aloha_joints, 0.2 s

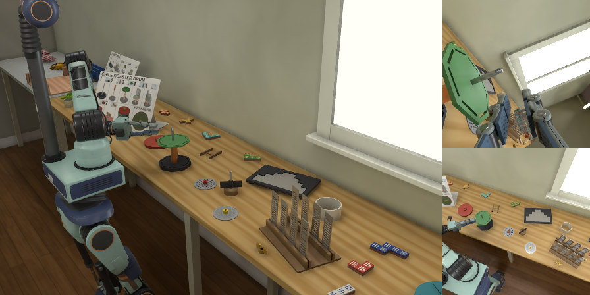R joints -73 58 -8 112 119 -93 85, 377 168 1045, 63 -77 7, -14 -3 99, 22. Torso joints 427. Base. Camera -502 -1537 1809, 54 73 -42, 80 -60 -2
[-1.271, 1.016, -0.132, 1.947, 2.085, -1.629, 1.478, 0.16, 0.427, 0.000, 0.000, 0.000]

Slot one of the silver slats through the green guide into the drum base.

[-1.216, 0.984, -0.182, 2.026, 2.111, -1.569, 1.620, 0.28, 0.427, 0.000, 0.000, 0.000]
